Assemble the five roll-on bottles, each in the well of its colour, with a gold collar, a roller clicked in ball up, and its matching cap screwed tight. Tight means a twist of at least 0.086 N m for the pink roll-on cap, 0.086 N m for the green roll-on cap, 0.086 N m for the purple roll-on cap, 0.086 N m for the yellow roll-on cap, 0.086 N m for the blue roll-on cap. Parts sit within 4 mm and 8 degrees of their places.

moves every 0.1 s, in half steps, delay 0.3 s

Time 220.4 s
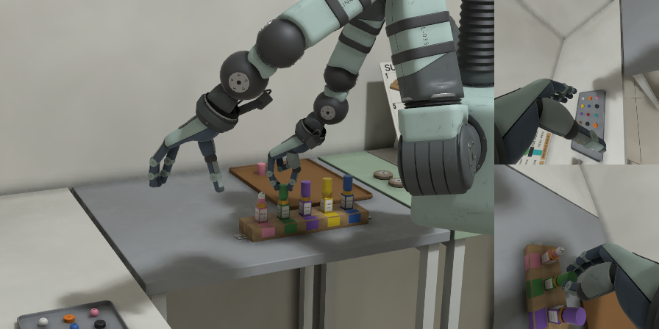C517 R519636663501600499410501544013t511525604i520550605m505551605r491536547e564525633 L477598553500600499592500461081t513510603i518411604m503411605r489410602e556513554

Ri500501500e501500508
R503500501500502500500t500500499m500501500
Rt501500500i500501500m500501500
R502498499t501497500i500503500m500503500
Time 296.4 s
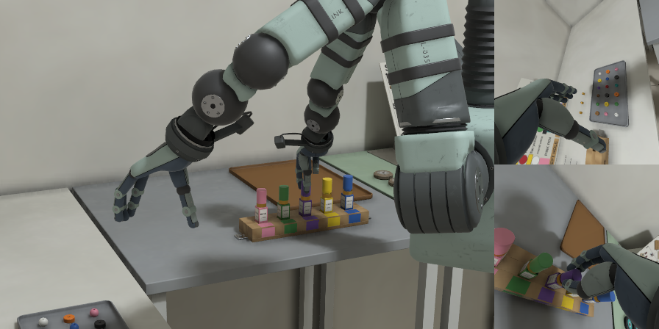C517 R531638668500600499500501600013t512527604i520551605m505554605r492536547e556529617 L469598515500600499592500461081t513510603i518411604m503411605r489410602e548513516

R504500499500608500500
R504500499500608500500
R504500499498608501500
R504500499498608501500
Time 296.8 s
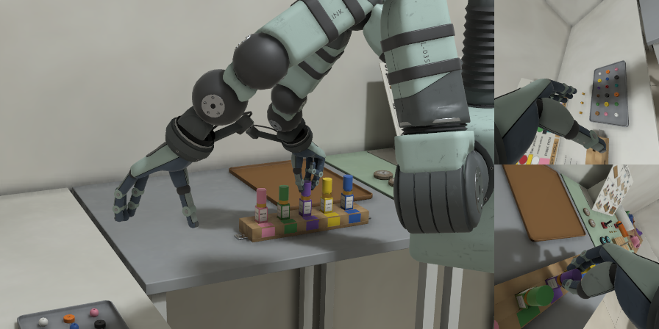C517 R531638669499600500578501563013t512527604i520551605m505554605r492536547e546539618 L469598515500600499592500461081t513510603i518411604m503411605r489410602e548513516

R504500499498608501500
R506500498498610501500
R506500498500606500500
R504500499500590500500
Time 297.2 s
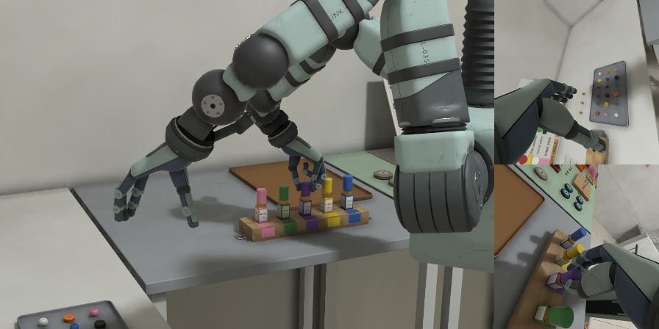C517 R531638669499600501600501499013t512527604i520551605m505554605r492536547e545547627 L469598515500600499592500461081t513510603i518411604m503411605r489410602e548513516

R504498499498570501500
R503498497498540501500
hold
hold
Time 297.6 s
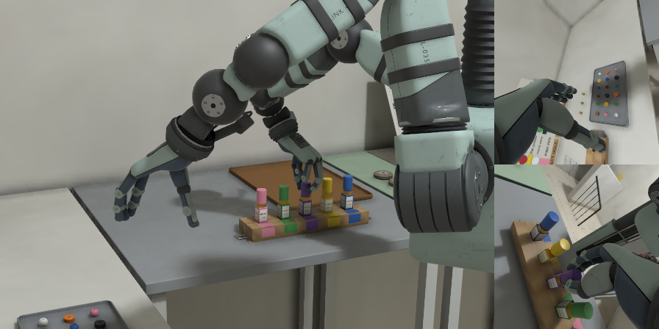C517 R531639669500600501575501434013t512527604i520551605m505554605r492536547e549555640 L469598516500600499592500461081t513510603i518411604m503411605r489410602e548513516

hold
Rt502516494i499494498m500491496
hold
R502498499500500500500t501509497i499497499m500495498
